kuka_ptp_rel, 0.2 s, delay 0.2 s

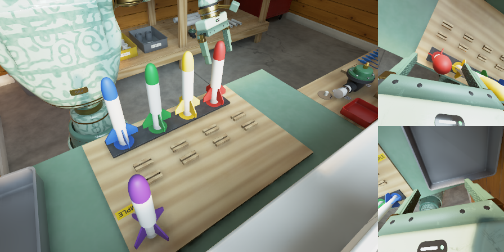R joints 114 51 -101 106 -114 107 -161, 478 -254 249, 0 0 -100, 0 -100 0, 110. L joints 109 119 -92 142 106 -99 77, 296 475 233, 35 15 -92, 40 -92 0, 110. Torso joints 308. Base. Camera 910 68 620, -63 30 -71, 43 90 1

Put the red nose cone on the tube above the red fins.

L: PTP_REL {A1 -2.53, A2 -0.34, A3 11.69, A4 -1.40, A5 14.92, A6 -9.85, A7 3.36}
